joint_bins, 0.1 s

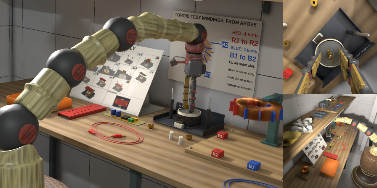R joints 3 50 7 42 0 81 43, 832 -36 89, 0 -1 -100, 71 71 -1, 50. Torso joints 31. Base. Camera -682 -997 585, 76 60 -25, 63 -77 6

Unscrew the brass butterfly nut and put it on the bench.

128 129 128 127 128 129 170 97 128 128 128 128
